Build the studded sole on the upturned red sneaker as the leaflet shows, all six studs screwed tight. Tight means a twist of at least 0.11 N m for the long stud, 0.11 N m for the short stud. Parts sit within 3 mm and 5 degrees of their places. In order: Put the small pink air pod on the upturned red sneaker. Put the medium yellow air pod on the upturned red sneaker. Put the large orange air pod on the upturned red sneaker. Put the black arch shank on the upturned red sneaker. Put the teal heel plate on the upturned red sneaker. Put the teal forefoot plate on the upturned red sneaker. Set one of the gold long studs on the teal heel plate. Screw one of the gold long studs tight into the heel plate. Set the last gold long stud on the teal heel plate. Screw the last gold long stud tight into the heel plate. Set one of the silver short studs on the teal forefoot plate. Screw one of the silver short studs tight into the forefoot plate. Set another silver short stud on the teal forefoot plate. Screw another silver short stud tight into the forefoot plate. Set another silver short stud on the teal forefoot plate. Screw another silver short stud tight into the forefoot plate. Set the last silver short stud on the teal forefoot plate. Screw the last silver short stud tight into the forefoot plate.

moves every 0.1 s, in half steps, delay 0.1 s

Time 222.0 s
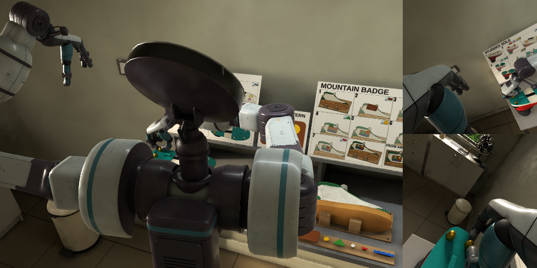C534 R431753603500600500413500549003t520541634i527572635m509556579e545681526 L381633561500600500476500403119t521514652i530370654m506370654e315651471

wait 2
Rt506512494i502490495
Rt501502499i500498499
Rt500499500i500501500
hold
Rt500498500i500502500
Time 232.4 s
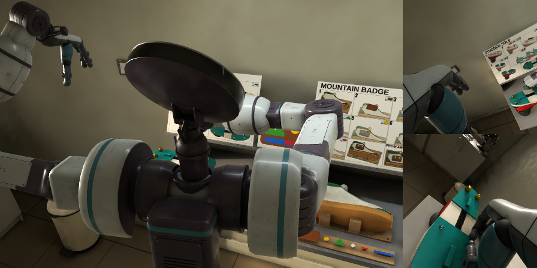C534 R467753589515598513414507550003t524541633i527573635m509555579e581676517 L381633561500600500476500403119t521514652i530370654m506370654e315651471

hold
hold
R500500500
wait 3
Rt501503499i501496498
Rt500501500i500499500
Rt500499500i500501500
hold
Rt500498500i500501500
Rt500498500i500502500
Rt500495500i499505500
Rt500495500i499507500m500499506
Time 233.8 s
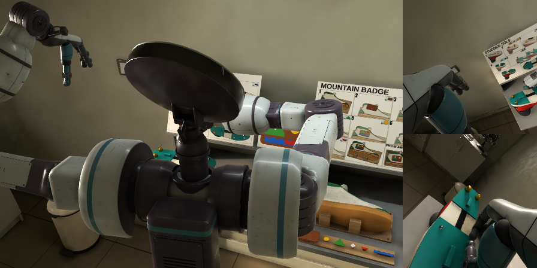C534 R467753589515598513414507550006t524539633i527575635m509555579e581676517 L381633561500600500476500403119t521514652i530370654m506370654e315651471

Rt500497500i499505500m500500507
Rm500500507
Rm500500507
Rm500500506
Rm500500505
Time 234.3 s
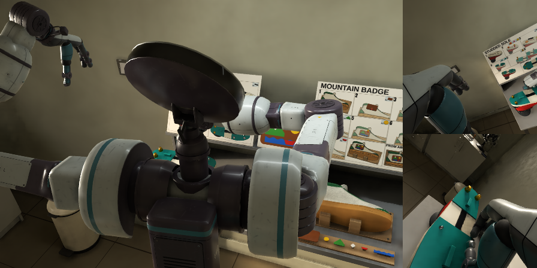C534 R467753589515598513414507550012t524535633i526581636m509554589e581676517 L381633561500600500476500403119t521514652i530370654m506370654e315651471

hold
hold
R500486500
R500474500498500501500
R503472501490500510500
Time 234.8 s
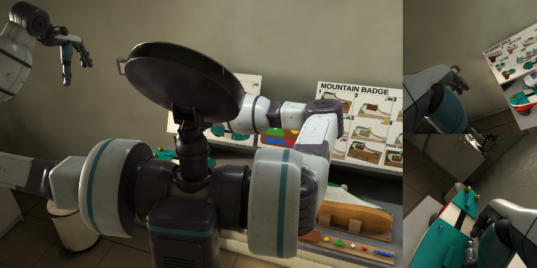C534 R467751589515598513414507550012t524535633i526581636m509554593e581676517 L381633561500600500476500403119t521514652i530370654m506370654e315651471

R504482503483498519500
R505496504482498521500
R505506504485500518500
hold
R500502500497500504500
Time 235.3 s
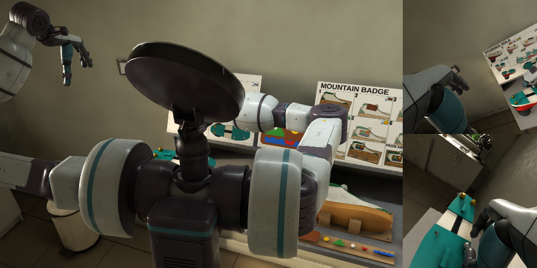C534 R468749589501600500413501549012t524535633i526581636m509554593e584679515 L381633561500600500476500403119t521514652i530370654m506370654e315651471

hold
hold
hold
R501500502
hold
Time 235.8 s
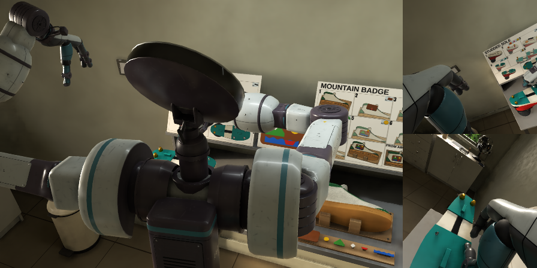C534 R467749589500600500413500549012t524535633i526581636m509554593e584680515 L381633561500600500476500403119t521514652i530370654m506370654e315651471

R501500502
hold
hold
R500514500t500501501i500498500
R500524500t500501500i500498499
R500520500t501503499i501496498m500500498
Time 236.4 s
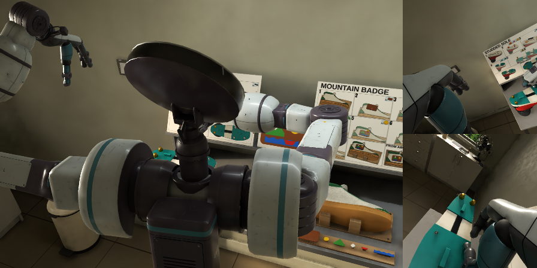C534 R468750589500600500413500549012t524535633i526581636m509554593e584681515 L381633561500600500476500403119t521514652i530370654m506370654e315651471

Rt500499500i500499500m500500501
Rt500501500i500499500m500500499
R499500498t500503499i500497499m500500497
Rt500499500i500500501m500500501
Rt500500501i500501501m500500502
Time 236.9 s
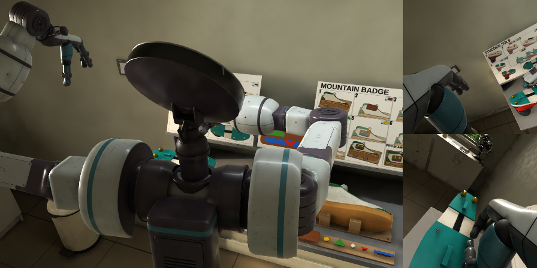C534 R468752589500600500413500549009t524537633i526578634m509554591e584682514 L381633561500600500476500403119t521514652i530370654m506370654e315651471

Rt500499501
R499500498i500501500
hold
hold
hold
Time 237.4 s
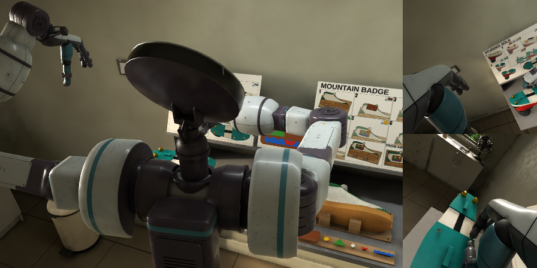C534 R467752589500600500413500549009t524537633i526579635m509554593e584682514 L381633561500600500476500403119t521514652i530370654m506370654e315651471

Rt500504500i500496500
Rt500505500i501495500
Ri501495500
Rt500503500i501495500
Rt500502500i500495500
Rt500498499i500499499
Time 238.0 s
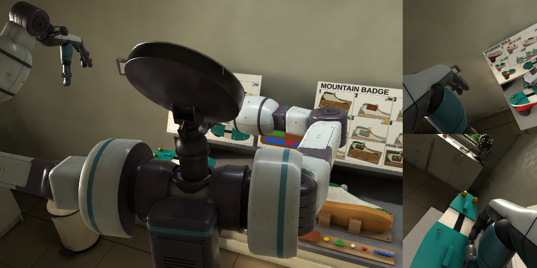C534 R467752589500600500413500549002t524542633i527574636m509554593e584682514 L381633561500600500476500403119t521514652i530370654m506370654e315651471

Rt500501498i500498498m500500498
Rt501503497i501496497m500499496
hold
Rt500504499i501495498m500500496
Rm500500496
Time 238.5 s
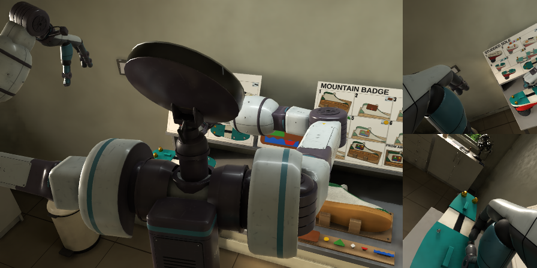C534 R467752589500600500413500549002t524541632i527573635m509554590e584682514 L381633561500600500476500403119t521514652i530370654m506370654e315651471

Rm500500496
Rm500500496
R500500500m500500496
hold
Rm500500496
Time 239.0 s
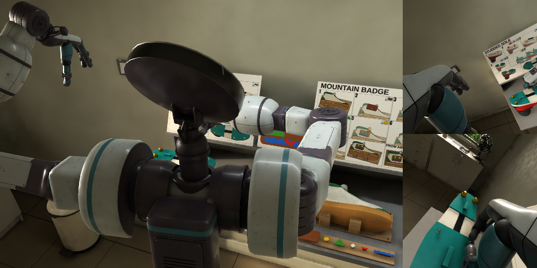C534 R467752589500600500413500549002t524541633i527573636m509554583e584682514 L381633561500600500476500403119t521514652i530370654m506370654e315651471

hold
hold
Rm500502499
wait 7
Rt500502499i500498499m500500502
Rt500496500i501504500m500500503
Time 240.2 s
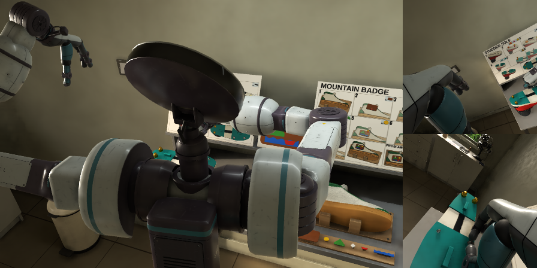C534 R467752589500600500413500549003t524541633i527573636m509556579e584682515 L381633561500600500476500403119t521514652i530370654m506370654e315651471

Rt499496500i502505500m500500503
Rt494497500i505503500m500500503
Rt490501500i509499500m500500503
Rt488504500i510495500
Rt492505500i507495500m500500502
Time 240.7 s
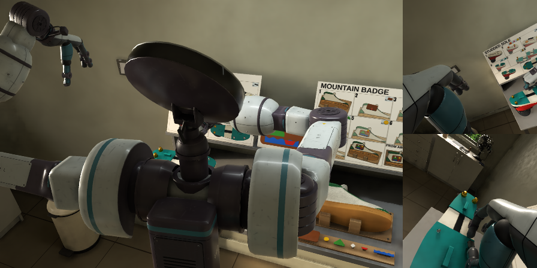C534 R467752589500600500413500549007t516539633i535576636m509556584e584682514 L381633561500600500476500403119t521514652i530370654m506370654e315651471

Rt498506500i501494500
Rt504508499i497493498
Rt506508499i495492498m500500501
Rt506505499i496495498
Rt506504498m500500501
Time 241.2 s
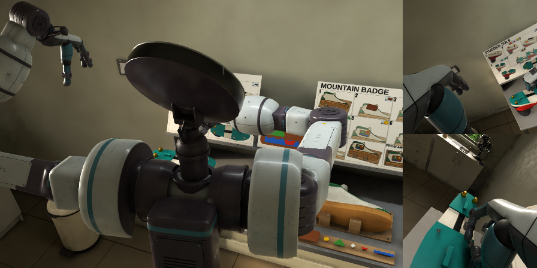C534 R467752589500600500413500549000t513545634i537569636m509556586e584682514 L381633561500600500476500403119t521514652i530370654m506370654e315651471

Rt507504497i496496497m500500501
Rt508504497i496497497
Rt509505497i495497497
Rt509505497i495496497
Rt508505497i496496497
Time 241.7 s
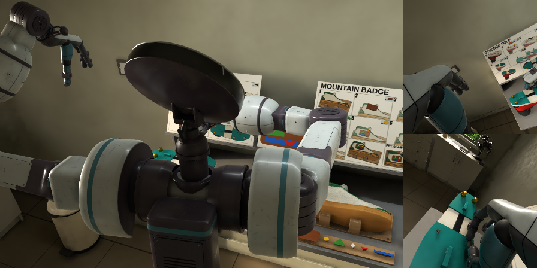C534 R467752589500600500413500549001t519543634i532572636m509556587e584682515 L381633562500600500476500403119t521514652i530370654m506370654e315651471

Rt507505497i497495497
hold
Rt503499500i499501500m500500501
Rt502496499i499504500
Ri499505500
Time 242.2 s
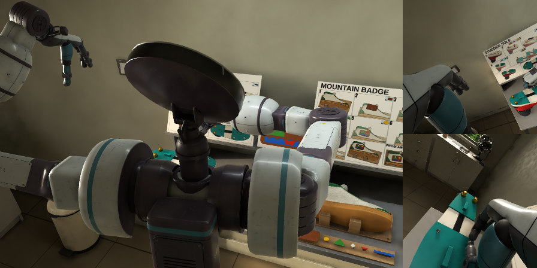C534 R467752589500600500413500549003t525541634i527573636m509556587e584682515 L381633561500600500476500403119t521514652i530370654m506370654e315651471

Rt497497500i503504500
Rt491500500i508500500
Rt487503500i511496500
Rt488505500i510494500
Rt495506500i505494499
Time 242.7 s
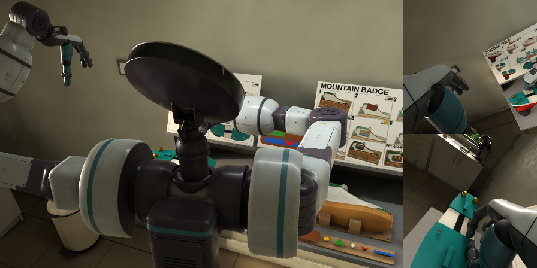C534 R467752589500600500413500549006t515540633i536575636m509556588e584682514 L381633561500600500476500403119t521514652i530370654m506370654e315651471

Rt502507499i499493498
Rt506508499i495492498
Rt506506499i495494498
Rt506505499
Ri496497498
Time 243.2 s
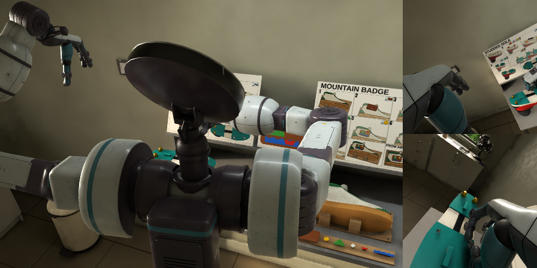C534 R467752589500600500413500549000t513545634i536569636m509556588e584682514 L381633561500600500476500403119t521514652i530370654m506370654e315651471

Rt507504497
Rt508504497i495497497
Rt508504497i495496497
Rt508505497i495496497
Rt507505497i496496497
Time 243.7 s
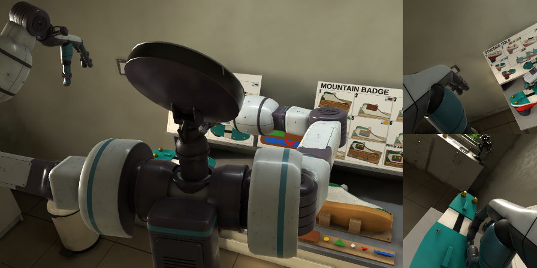C534 R467752589500600500413500549001t520542634i530572636m509556588e583682515 L381633561500600500476500403119t521514652i530370654m506370654e315651471

Rt507506497
Rt504500499i499501500
Rt503497499i500503500
Rt502496499i499505500
Rt499497500i501504500
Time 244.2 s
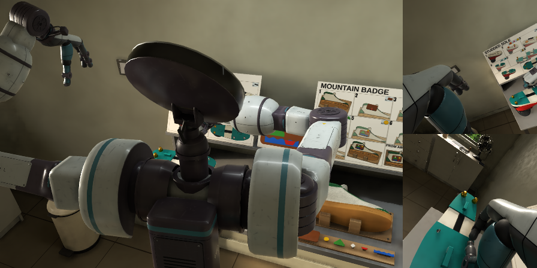C534 R467752589500600500413500549005t525540633i527575636m509556588e584682514 L381633561500600500476500403119t521514652i530370654m506370654e315651471

Rt493499500i506501500
Rt489502500i511497500
Rt487505500i511494500
Rt492506500
Rt499507500i501494499
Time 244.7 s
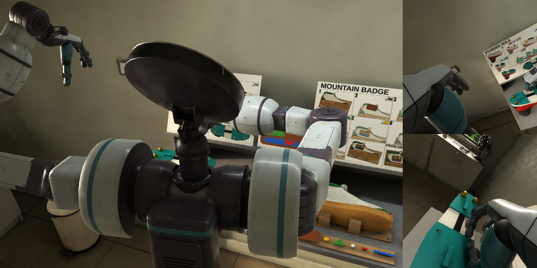C534 R467752589500600500413500549003t513541633i538573636m509556588e584682514 L381633561500600500476500403119t521514652i530370654m506370654e315651471

Rt504507499i496493498
Rt506507498i495492497
Rt506505498i496495498
Ri497496498
Rt507504498i496497498
